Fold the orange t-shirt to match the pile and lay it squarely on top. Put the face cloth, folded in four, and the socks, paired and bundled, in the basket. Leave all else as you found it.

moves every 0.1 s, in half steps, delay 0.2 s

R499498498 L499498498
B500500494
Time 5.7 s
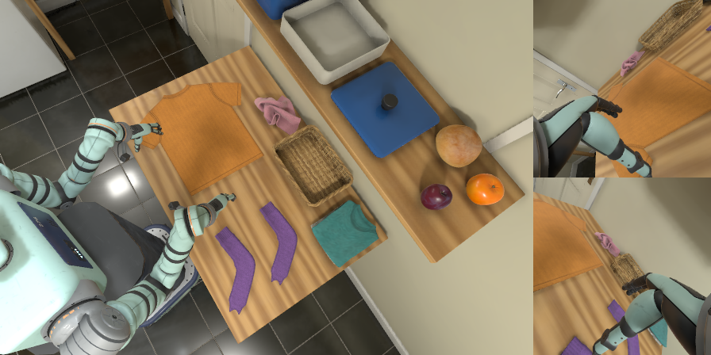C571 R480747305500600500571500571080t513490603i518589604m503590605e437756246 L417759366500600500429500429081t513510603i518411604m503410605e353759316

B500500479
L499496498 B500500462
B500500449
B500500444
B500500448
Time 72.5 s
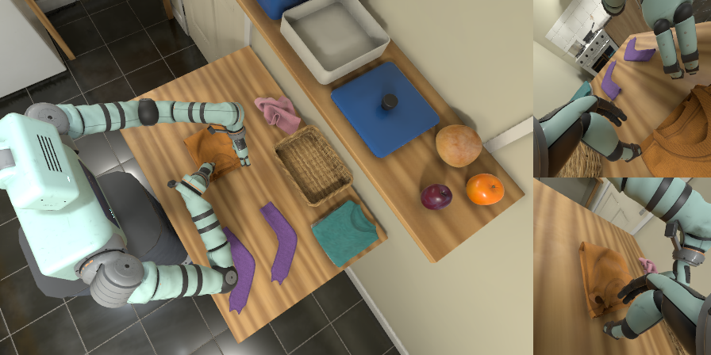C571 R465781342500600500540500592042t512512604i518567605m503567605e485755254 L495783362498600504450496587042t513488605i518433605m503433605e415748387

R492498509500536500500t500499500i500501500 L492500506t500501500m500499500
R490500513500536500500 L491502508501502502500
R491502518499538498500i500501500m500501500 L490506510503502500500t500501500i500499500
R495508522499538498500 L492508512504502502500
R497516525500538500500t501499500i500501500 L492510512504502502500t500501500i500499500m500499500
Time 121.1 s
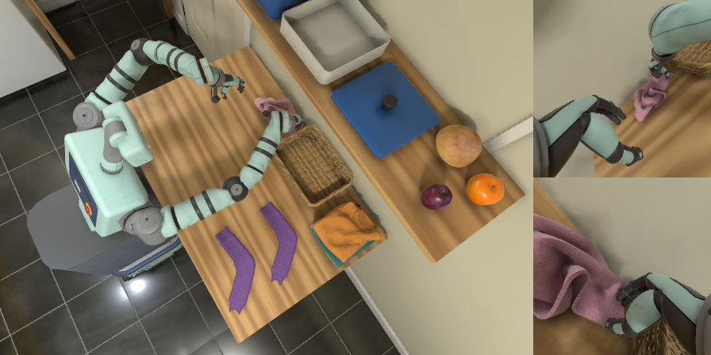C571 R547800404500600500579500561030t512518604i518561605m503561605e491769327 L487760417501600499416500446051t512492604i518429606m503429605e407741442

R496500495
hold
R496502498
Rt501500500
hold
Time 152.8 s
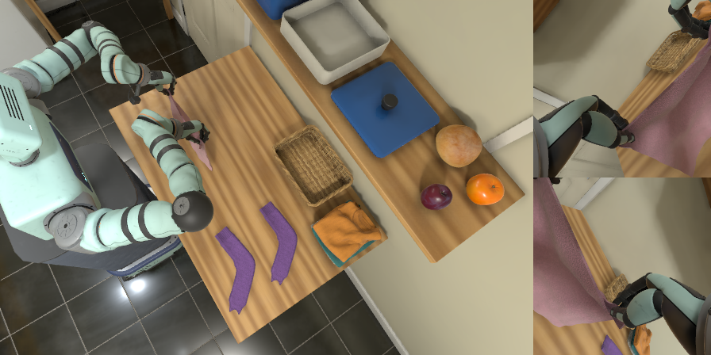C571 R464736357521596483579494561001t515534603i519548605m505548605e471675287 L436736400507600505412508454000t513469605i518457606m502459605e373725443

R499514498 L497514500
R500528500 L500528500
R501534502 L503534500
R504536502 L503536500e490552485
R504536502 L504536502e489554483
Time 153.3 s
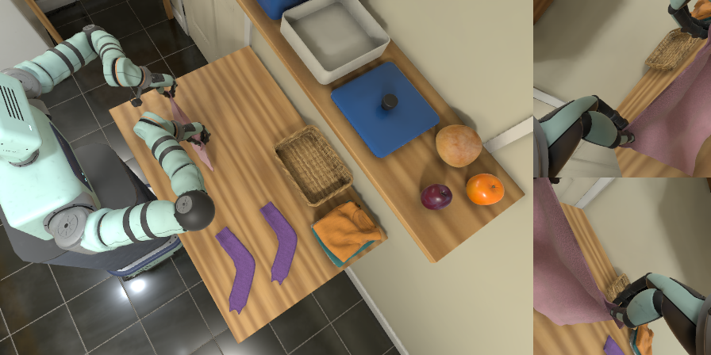C571 R464741357521596483579494561001t515534603i519548605m505548605e472677288 L437741400507600505412508454000t513469605i518457606m502459605e372729442

R507534502 L507534505e489548483
R511532507500498500500 L511530507
R516528510498496501500 L515526509
R523520512498496504500 L523520512498500501500
R528512516501496507500 L528514516498500504500
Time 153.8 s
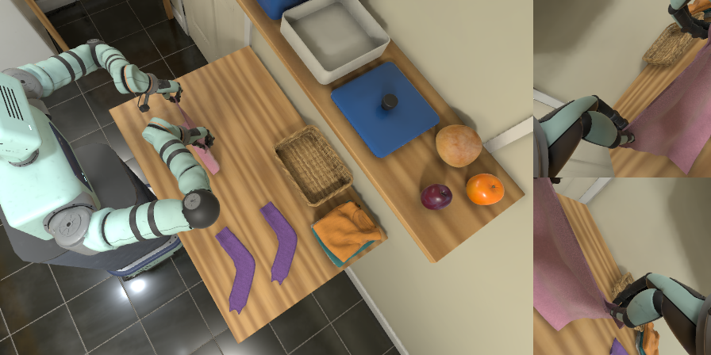C571 R467752359521596482578495562001t515534603i519548605m505548605e474686290 L440752402507600504412508454000t513469605i518457606m502459605e369743437

R531508519501496507500 L529508517498500504500
R531506519499496506500 L531504519497502503500
R531502519501496504500 L531502519497502503500
R531502519501496504500 L529502520498500501500
R531504519501496504500 L529504520500500503500
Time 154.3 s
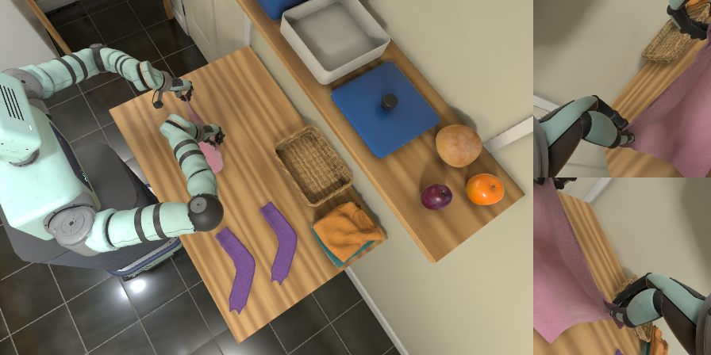C571 R475755364515597482576500564001t515534603i519548605m505548605e475690289 L448755407503600502411504455000t513469605i518457606m502459605e371744436

R529506517501496504500 L531506519500500503500
R531508516501496504500 L529508517498500501500
R529510517501496504500m499491495 L529510517497500503500
R527514517501496504500 L527514517
R527518517501496504500 L525516516498500501500
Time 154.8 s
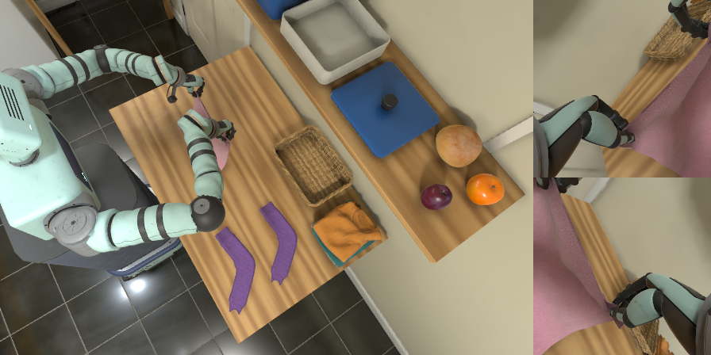C571 R484757370511598482574504567001t515534603i519547605m505548605e476695290 L456757413500600500411500455000t513469605i518457606m502459605e374743434

R525520516501496504500 L523518515498500501500
R523520512501498504500 L523520515500500503500
R523524512501498504500 L523524512500500503500
R521524514501496504500 L521524514498500501500
R520524512 L521524514498500501500
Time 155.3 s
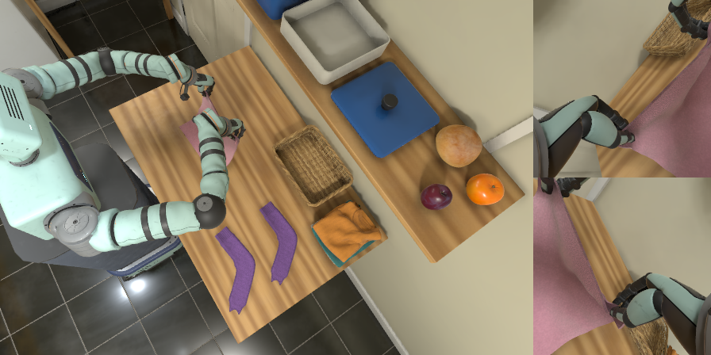C571 R491763374507598482572508569001t515534603i519548605m503547605e476701292 L464763418497600498411496455000t513469605i518458606m502459605e378743432

R520524512503498503500 L520524512498500501500
R520526512503498503500 L518526513
R520528512500498503500 L518526513498500501500
R519526511500498503500 L519526511
R519526511503496503500 L517526512498498501500
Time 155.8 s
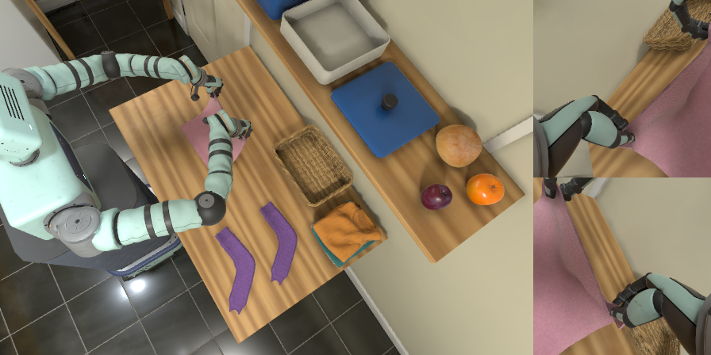C571 R498771378503598483570510571001t515534603i519548605m503547605e476707296 L470771422495600496411494455000t513469605i518458606m502459605e380744429

R517526512503496503500 L517526512
R516526510 L518524509501500502500
R509514505 L509514505
R503502500500500500500
hold
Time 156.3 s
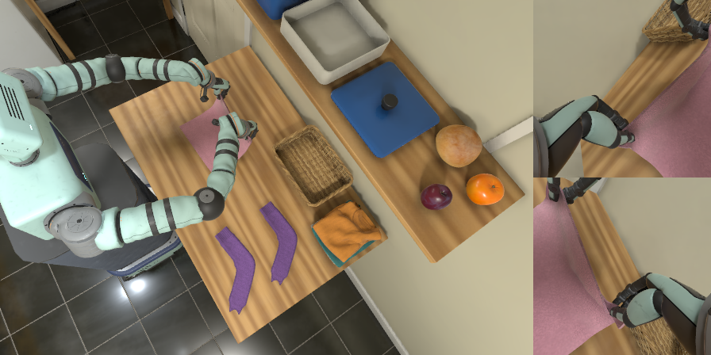C571 R503780382501599483568512572001t515534603i519548605m503547605e474714300 L476780425492600496411491454000t513469605i518458606m502459605e384744426

hold
hold
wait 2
L498498501
hold
hold
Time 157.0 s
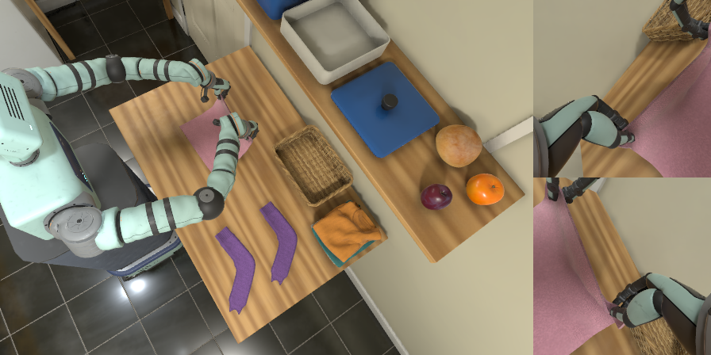C571 R503780382500599483568512572001t515534603i519548605m503547605e474714301 L476780425493600496411492454000t513469605i518458606m502459605e384744426

hold
R487494493506504495500 L484492490502500493500
R476494486511510488500 L469488481506498488500
R471494480513512487500 L463488476507498487500
R470494478513512487500 L463492476507498487500
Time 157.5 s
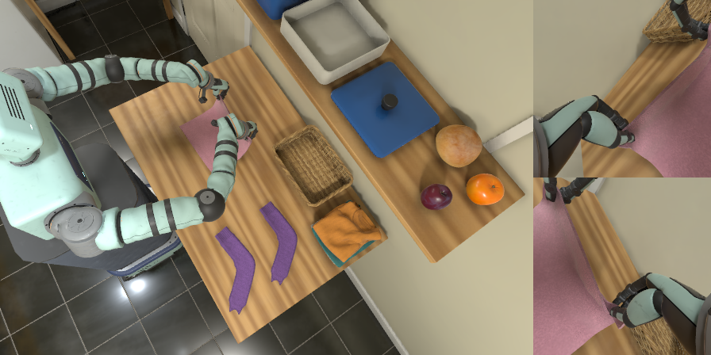C571 R502779381503599486570508571001t515534603i519548605m503547605e475714299 L474779424496600497411495454000t513469605i518458606m502459605e383745426

R471496480513512487500 L464496478508496488500
R471498480513510487500 L466498476508498488500
R471500480512510490500 L466498476507498487500
R469500481512510490500 L466498476507498487500
R468500479511508488500 L466500476507498487500
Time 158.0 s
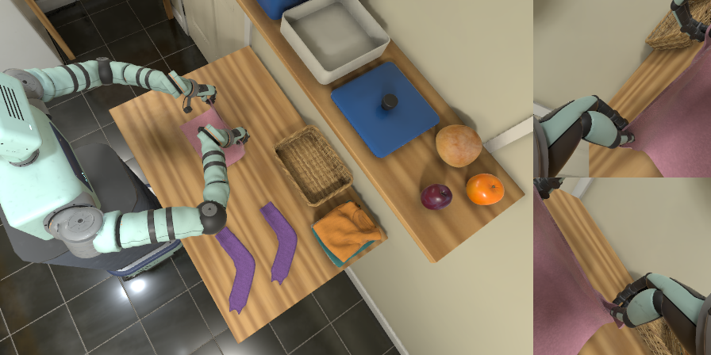C571 R494779376514599498577490563001t515534603i519548605m503548605e476715291 L465778418509599505413511452000t513469605i518457606m502459605e372753429

R468504479511508488500 L466504476507496487500
R470508478510508490500 L466506476508496488500
R470508478511506491500e498518491 L466510476508498488500
R471510480511506491500 L467512478507498487500
R469512481508506491500 L467512478507496487500
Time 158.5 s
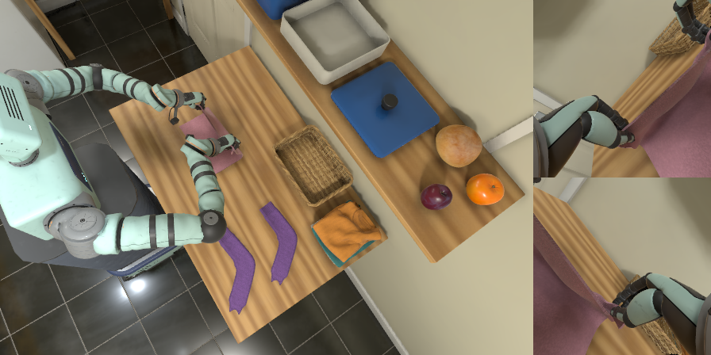C571 R486781371524597507580476555001t514534603i519548605m503548605e476720286 L456779412522597513417525451000t513469605i518457606m502459605e362760427

R469514481510506490500 L467514478508496488500
R471516480511506488500 L467516478508498488500
R471518480512508490500 L468518479509498485500e468514495
R472518481514508492500 L471520480507498484500e468514495
R475520482514506492500 L471522480507498484500m502509495e468516489
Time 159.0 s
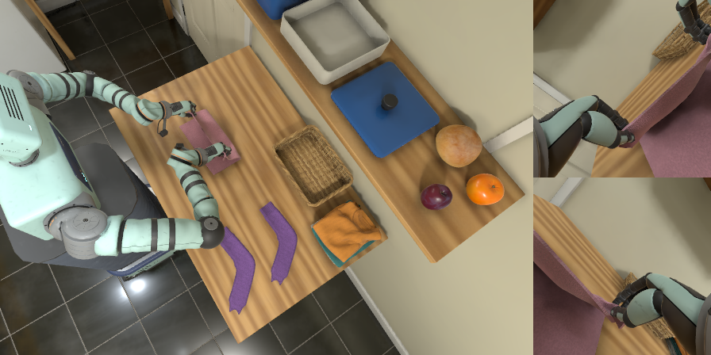C571 R478785365534592517580462546001t514535603i519548605m503548605e474731282 L447784406535591522423541451000t513469605i518457606m502459605e351768424

R476522483514506492500 L472524481509496485500e470514488
R477524485515506490500 L476528483509498485500
R480528485515506490500 L477530485509498485500
R482530487514506492500 L479532486507498487500
R484528490512506493500 L482530487507498487500
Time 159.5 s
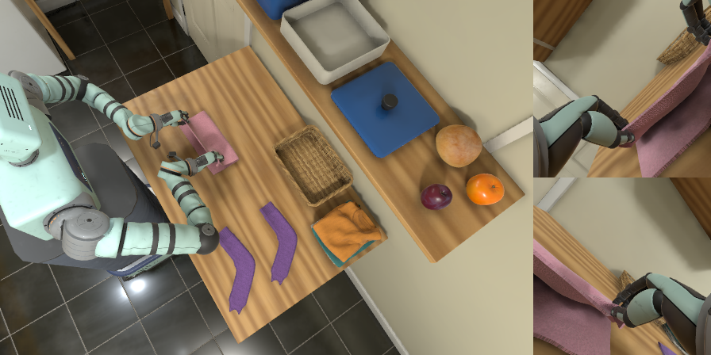C571 R473791362542587526579451536001t514535603i519548605m503548605e471740280 L441791402546584528430554453000t513469605i518457606m503459605e344771422

R491516492508504494500 L488518492
L496504495502500496500
R500498500 L499498498
hold
hold
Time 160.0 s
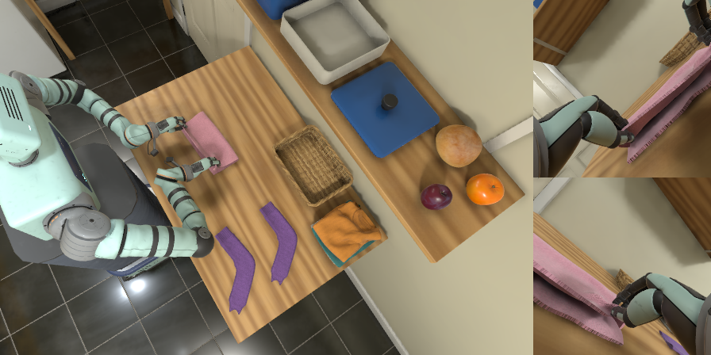C571 R470796360547583530578445529001t514535603i519548605m503548605e466748278 L438796399552579533435562455000t513469605i518457606m503459605e339774419

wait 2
R499496498497502505500t502523488i497481491 L499496498497500505500t504469484i497520489
R497496497493502511500t501514494i498488495m501494497 L496496498495500509500t502477491i498513494m501504498
R496496498493500511500t499500500i498498499m501500499 L495496497495500509500t501495497i499498499m501494500
R495496497493500511500t499494501i498502500m500502500 L495496497493500511500t499498499m501495500
R495496497492500512500t499489501i499507500m500506500 L496494498493500511500t499504499i497492500m500491500
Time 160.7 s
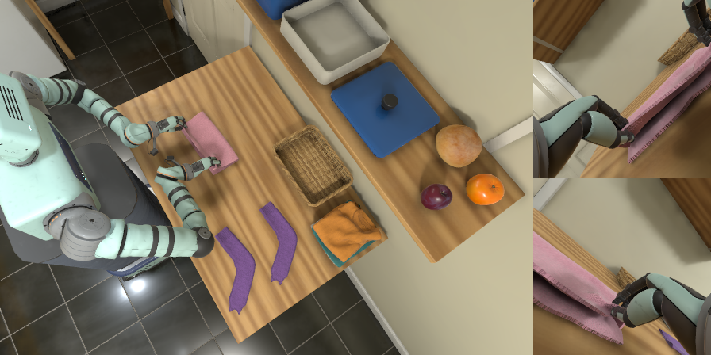C571 R470796360544585528581449530001t514535603i519548606m503549605e467748278 L438796399549581531433558454000t513469605i520457606m503459605e339774419

R495496497492500512500t499493501i500504500m500503500 L496494498493500511500t500502500i498495500m500495501e508496504
R495496497493500511500t499491501i500507500m500506500 L496494498495500509500t500507499i499490499m500492500
R496496495494500512500t500497500i500502500m500502500 L495496497495500509500t500503500i500497500m500498500
R496496495493500513500t500494500i500506500m500506500 L496496495493500511500t500507500i501494500m500494500
R495496497492500512500t500499500i500501500m500501500 L495494497493500511500t500504500i501498500m500497500
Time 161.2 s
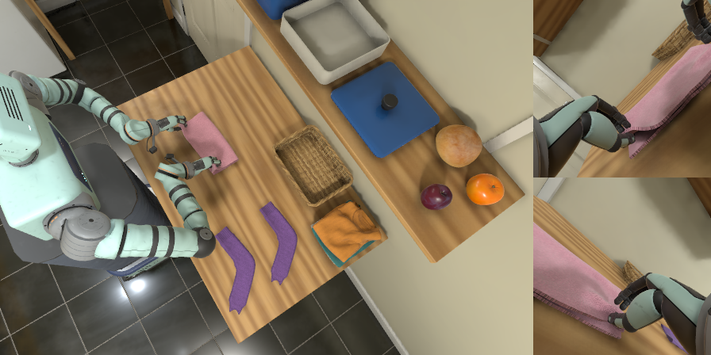C571 R469796359534591522585460533017t513525605i518554605m504554605e468746278 L437796399541587526428548450010t513472604i517449605m504449605e340773419

R493496495490498513500t500496500i500505500m500505500e510482502 L492494496492500512500t500507500i500494500m500493500
R491496492488496517500t500499500i500502500m500502500e513474500 L492492496493500513500t500502500i500498500m500498500
R487496487485494520500t500497500i500503500m500503500 L489490493491502515500t500504500i500495500m500496500
R484496487486492521500 L487488493490504516500i500497500
R487498487486492521500 L488488494491504518500t500503500i500497500m500497500
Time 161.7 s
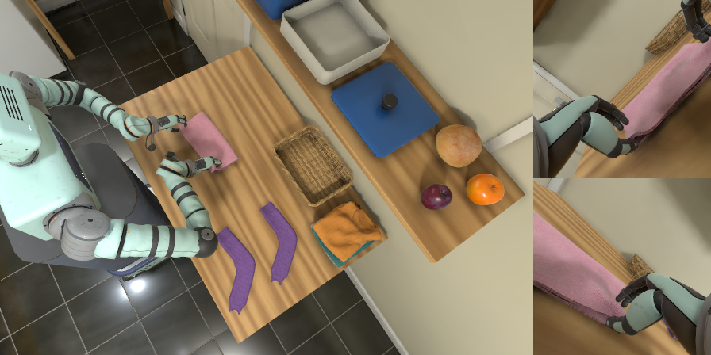C571 R467796357521597513589475538027t512520605i518560606m504560605e470742278 L435795398531593519423536448025t512479604i518442605m504442605e341774418

R491496489485492520500t500498500i500501500m500501500 L490486498491504518500i500498500m500498500
R495492491490488513500 L496484501494512515500t500502500e513490516
R497490490495482507500i500501500m500501500 L498484504494520512500m500499500e511478532
R500482490497480503500 L501482507496522511500e509474537
R503476487498482501500i500501500m500501500 L501478507496524511500i500499500m500499500e512470537
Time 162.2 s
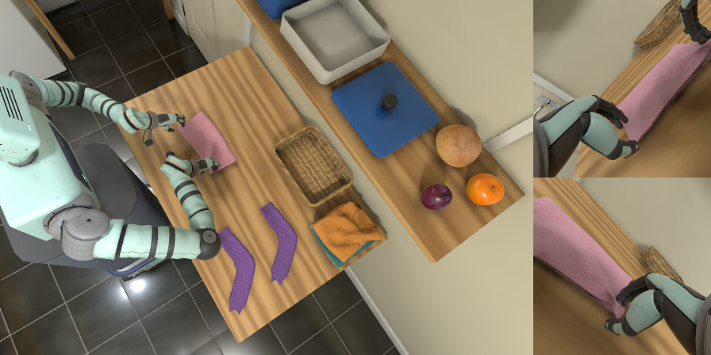C571 R464796354503600502588496547032t512517605i518561606m503561605e473735276 L432792396517598510415520450031t512482604i518438605m503439605e343774418

R503470487500482503500 L502474509496524511500
R504464486500480503500t500499500m500501500 L503472510496524511500t500501500m500499500
R504462486498480501500 L503472513496522511500
R506462485498482501500i500501500e506456475 L504470515495522509500
R506460485498484501500 L506470513496522508500
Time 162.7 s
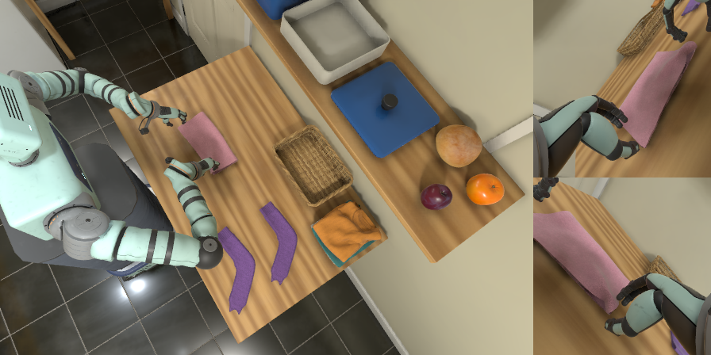C571 R465790351501600501578499563033t512517605i518563606m503563605e475727268 L433787399508600503405508470034t512483604i518437605m503437605e346766428

R504462486498486501500 L506472513496518508500
R504476492498492501500 L502482509498510507500
R500490497500496500500
hold
hold
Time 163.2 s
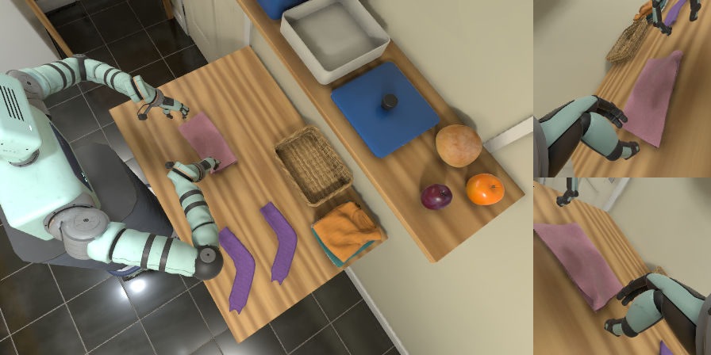C571 R467781347500600500568500573034t512516605i518563606m503563605e475717262 L434781402500600499401499487034t512484604i518437605m503437605e349757435

R491498520500486500500 L487492513
R484498544500472500500i500499500 L479486528
R482496551500468500500 L475484533
R480498549500468500500 L475484533
R482498548500466500500 L477484532
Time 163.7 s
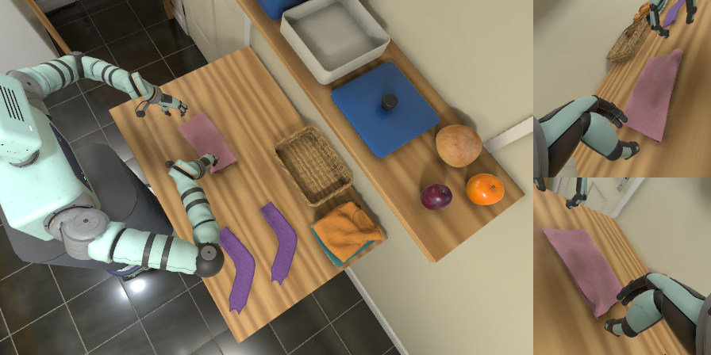C571 R465781352500600500560500580034t512516605i518563606m503563605e476718265 L432779405500600500401500487034t512484604i518437605m503437605e346756437

R482498545501466502500t501500500m500499500 L479484528
R484498544503468500500 L479484528502502499500
R484498544502468499500t500501500 L479484528
R484498544502468499500t500501500e501492543 L480484526
R484498541501468502500i500499500 L480486523
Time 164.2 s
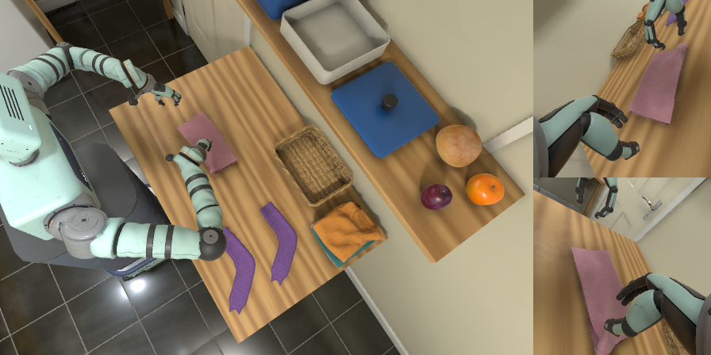C571 R461781365500600500532500595034t513516605i518563606m503562605e477718275 L426776414500600500401500488034t512484604i518437605m503437605e337751441

R485500538501466502500 L480484523
R485500538500466500500m500499500 L481486521
R485500538500468500500 L481486521
R483500539502468499500t500501500i500499500 L482484522
R482504545502468499500 L479482525500502500500
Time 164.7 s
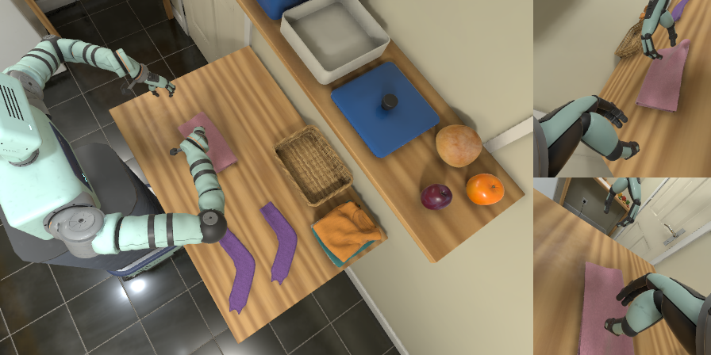C571 R457782377500600499500501600032t513517605i518562606m503562605e477716287 L421772421500600500401500488034t512484604i518437605m503437605e330745444

R480508552501468502500i500499500 L476480527500504500500
R477516554501466502500t500501500m500499500 L474480529500506500500
R479522553502466499500i500499500 L474480526500506500500
R480528549502468499500t500501500 L478480523500506500500
R482532545502468499500t500501500i500499500 L478482520501506502500e477484500
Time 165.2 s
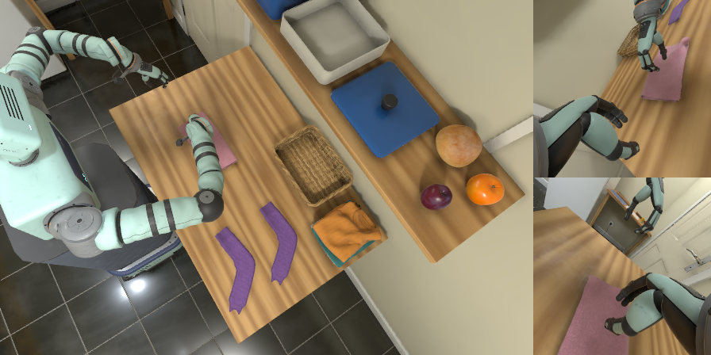C571 R451786393499600500466500594030t513518605i518561606m503561605e472720305 L414768429501600500400501491034t512484604i518437605m503437605e319737446

R483534542502466499500 L480482516501504502500
R483534537502470499500 L483482514500504500500
R488520520502482499500 L488490507
R495504504
hold
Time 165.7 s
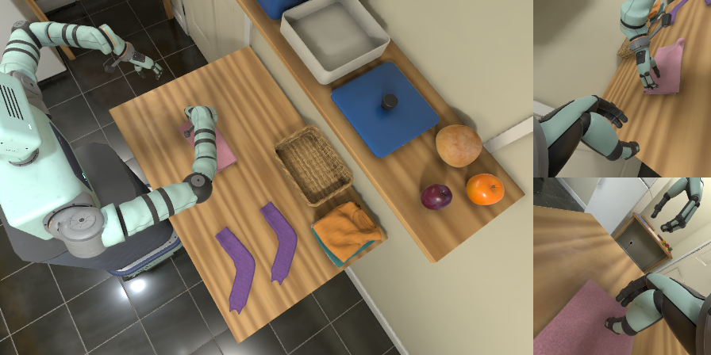C571 R447795404499600499442500581029t513518605i518559606m504560605e463731317 L409764434500600500400500496034t512484604i518437605m503437605e314733446

hold
L500496497
hold
R500496497
hold
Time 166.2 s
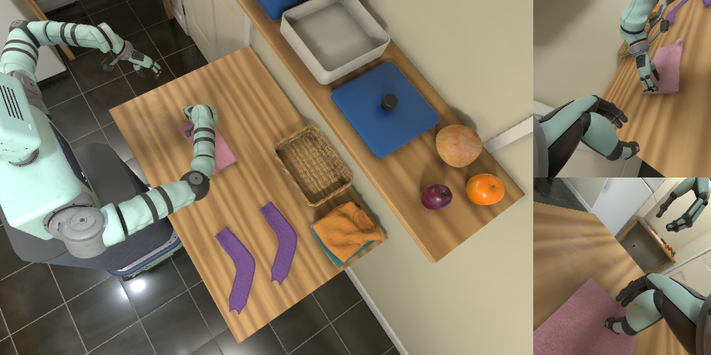C571 R446795405500600500440500580029t513518605i518559606m504560605e462732318 L409764435500600500400500496034t512484604i518437605m503437605e314733446

hold
R500498497
R499508498
R497518497
R497518497
R499516498
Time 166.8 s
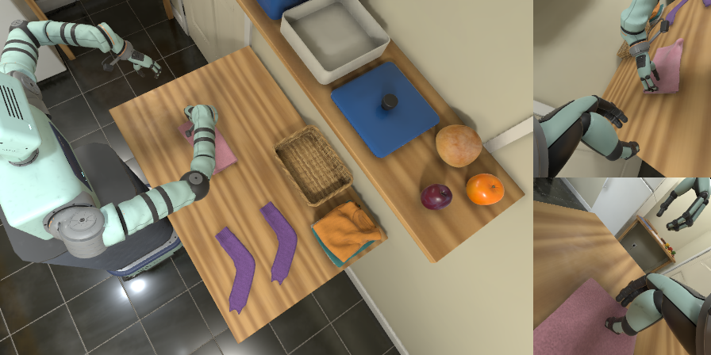C571 R447797405500600500440500580029t513518605i518559606m504560605e462733318 L408764435500600500400500496034t512484604i518437605m503437605e314733446

R500510497
R499504496
Rt500501500i500501500
R500502497
hold
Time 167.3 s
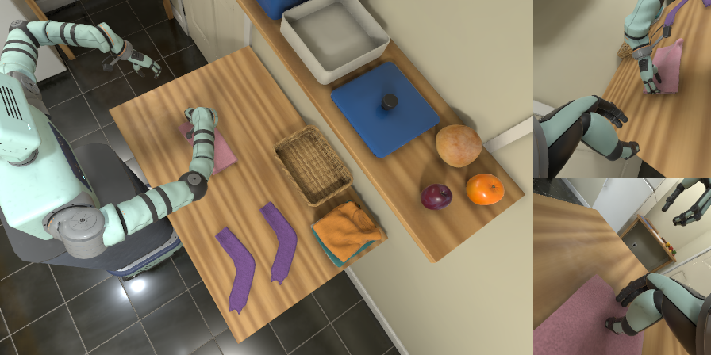C571 R447800405500600500440500580027t513519604i518559605m504560605e460735318 L408764435500600500400500496034t512484604i518437605m503437605e314733446

hold
hold
Rm500500501
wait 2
Rt500502499
hold
Ri501501500
Rt499501500
Rt500502500i500499500m500499500
R501502494t500506499i499496499m500497499
R502502493t501515497i499490498m500494499
R502502493t502524492i499484495m500491497
R502500493t503525490i500484494m500491497
R502500493i500487495m500492497
R502500493t502516493m500493498
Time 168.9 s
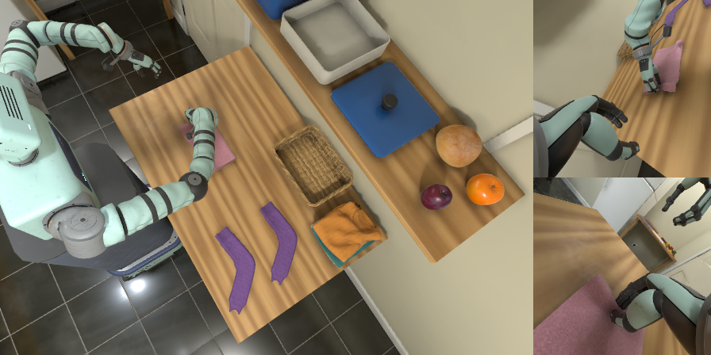C571 R447800405500600500440500580006t513533601i517550603m504553603e461735318 L408764435500600500400500496034t512484604i518437605m503437605e314733446

R502502493t502517493i499487496
R502502493t502517492i499486495m500493498
R502502493t502518491i499485494m500492498
R504502492t502519491i500484494
R504504492m501492498
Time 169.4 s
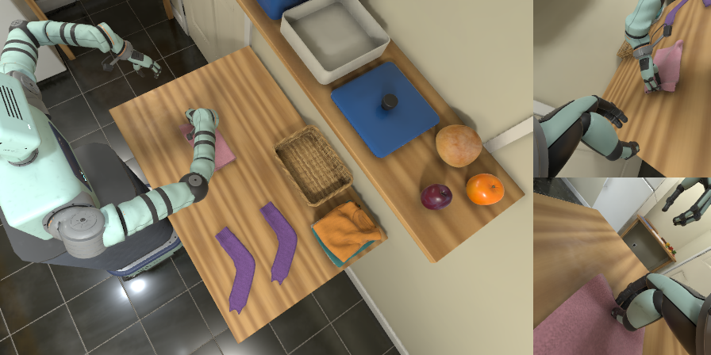C571 R447800404499600500440499580003t513534601i517550604m503550603e461735317 L408764435500600500400500496034t512484604i518437605m503437605e314733446

Rt503520491i500484494
R504504492t502521490i498484493m501492497
Rt502522490i497484493m500491497
R504504492i497483493
R504504492
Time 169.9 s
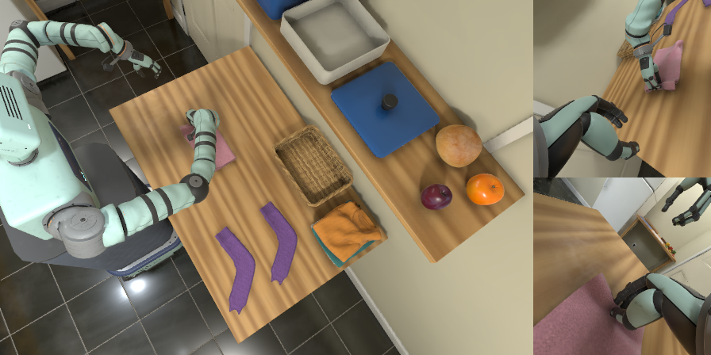C571 R448800404499600500440499580003t514533602i519549604m504549604e461735316 L408764435500600500400500496034t512484604i518437605m503437605e314733446

Rt504523489i503482493
Ri503482492m501492496
Rm501491496
R501504494i502481492
R501502494t502524488
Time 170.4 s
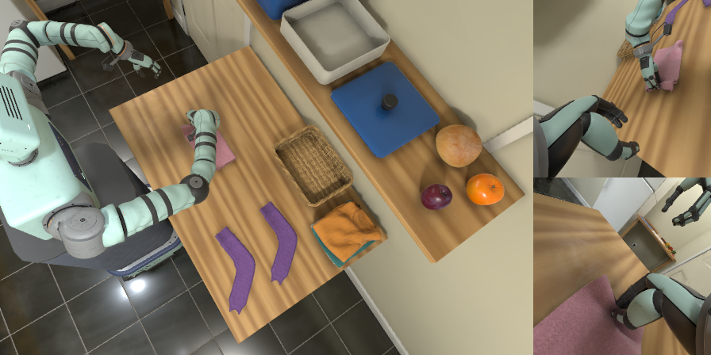C571 R448800403500600500440499580002t513533603i516548605m503547604e462735316 L408764435500600500400500496034t512484604i518437605m503437605e314733446

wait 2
Rm500491496
Ri500481491
Rt503525487
hold
R502494496500500500500
R502490493501500502500
R505486491504500502500
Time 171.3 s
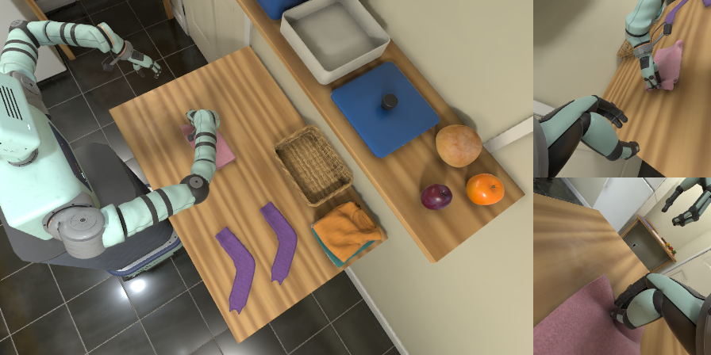C571 R448799403499600500440499580001t513533603i516548605m503546604e462735316 L408764435500600500400500496034t512484604i518437605m503437605e314733446

R504480489
R502476490504498502500
R502476490
R502476490503500503500
R504476492503500503500
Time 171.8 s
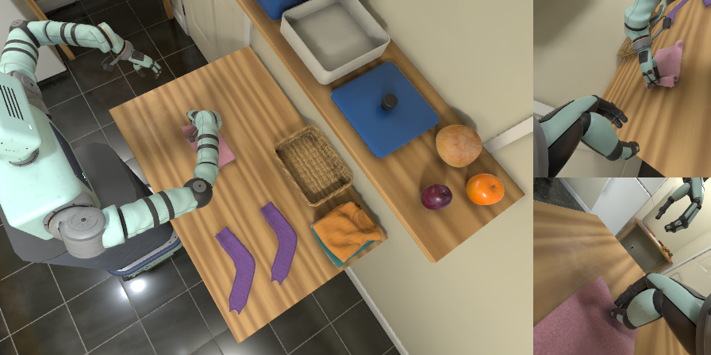C571 R449796401498600503439496579001t513533603i516548605m503546604e464734313 L408764435500600500400500496034t512484604i518437605m503437605e314733446

R504482492504500502500
hold
hold
R499496498
hold
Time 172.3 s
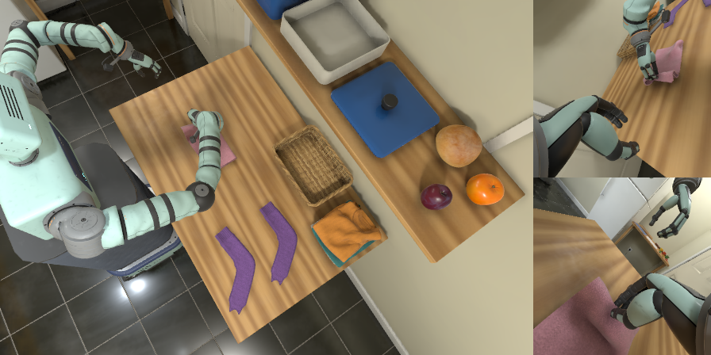C571 R450792400496600505439494579001t513533603i516548605m503546604e466733310 L408764435500600500400500496034t512484604i518437605m503437605e314733446

R499490496501500502500
R504478492504500505500
R507468487508500507500
R509466482511500507500
R512468483509500508500
R513470482509500508500
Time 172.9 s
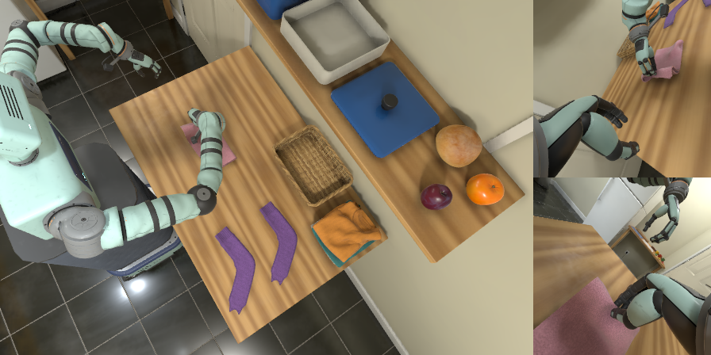C571 R451787399493599509440488579001t513533603i516548605m502546604e468732307 L408764435500600500400500496034t512484604i518437605m503437605e314733446

R514474479512500508500
R516478475512500511500
R517482471512500511500
R519488469512500508500
R519490469512500508500
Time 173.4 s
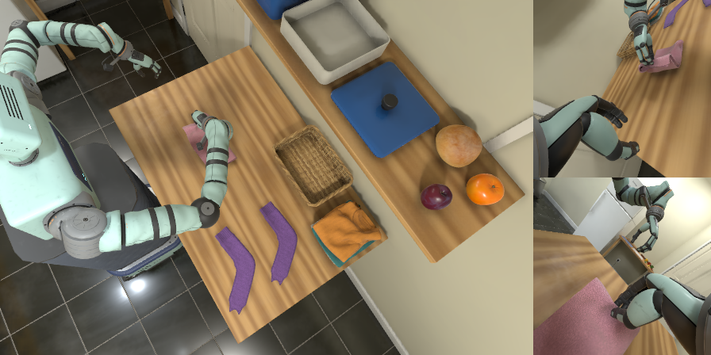C571 R456780393484597520442474577001t513534603i516548605m502546605e471735296 L408764435500600500400500496034t512484604i518437605m503437605e314733446

R522490470512500508500e501512469
R522492470511500507500i500480491
R521494468509500508500
R521496468510500510500
R519496469512500508500t502525488m501491496
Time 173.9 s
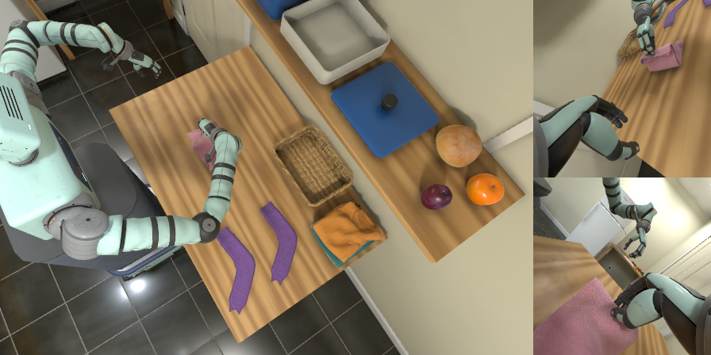C571 R461778386478593530444463574000t514534603i518548606m502546605e471738288 L408764435500600500400500496034t512484604i518437605m503437605e314733446

R520498471512500508500
R522502470509500508500t501525487i497480490
R519508469509500508500t501526487
R517512473509500508500i497479490m502491495
R517516476509500508500
